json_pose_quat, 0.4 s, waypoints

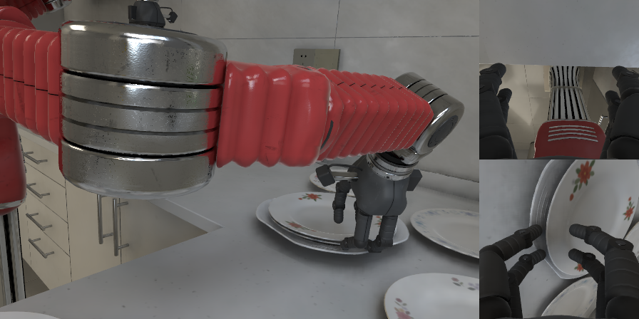R 455 -556 876, 34 40 -85, 55 65 53, 32, tips 19 -28 146, 18 20 146, -18 20 145, -18 -27 146. L 467 67 1111, 0 0 -100, 0 -100 0, 126, tips 18 74 147, 18 -74 147, -18 -74 147, -18 74 147. Camera -79 -808 1120, 70 67 -24, 70 -71 5
{"right": {"position": [0.455, -0.556, 0.876], "rotation": [0.096, 0.330, 0.903, 0.258], "gripper": 0.032, "thumb": [0.019, -0.028, 0.146], "index": [0.018, 0.020, 0.146], "middle": [-0.018, 0.020, 0.145], "ring": [-0.018, -0.027, 0.146]}, "left": {"position": [0.467, 0.067, 1.111], "rotation": [0.000, -1.000, -0.001, 0.001], "gripper": 0.126, "thumb": [0.018, 0.074, 0.147], "index": [0.018, -0.074, 0.147], "middle": [-0.018, -0.074, 0.147], "ring": [-0.018, 0.074, 0.147]}}

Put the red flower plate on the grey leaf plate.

{"right": {"position": [0.436, -0.578, 0.904], "rotation": [0.099, 0.326, 0.899, 0.274], "gripper": 0.031, "thumb": [0.019, -0.024, 0.147], "index": [0.018, 0.023, 0.147], "middle": [-0.018, 0.022, 0.146], "ring": [-0.018, -0.023, 0.146]}}
